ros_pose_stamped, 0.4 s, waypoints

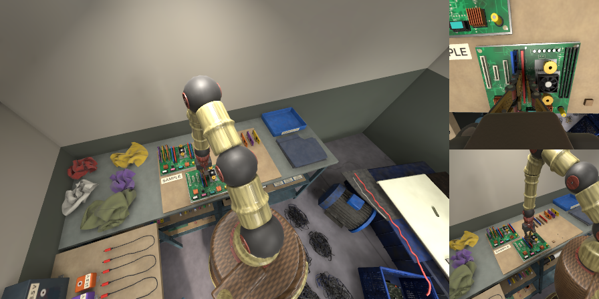R 511 -71 63, 2 5 -100, -35 -93 -5, 8. Base. Camera 37 144 1044, 46 -37 -81, -63 -78 0
pose: {position: {x: 0.5115, y: -0.0713, z: 0.0634}, orientation: {x: -0.983, y: 0.180, z: -0.005, w: 0.025}}
gripper: {position: 0.0080}
base: {forward: 0.0000, left: 0.0000, turn_left: 0.000}

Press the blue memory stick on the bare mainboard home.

pose: {position: {x: 0.5140, y: -0.0641, z: 0.0789}, orientation: {x: -0.983, y: 0.180, z: -0.004, w: 0.023}}
gripper: {position: 0.0090}
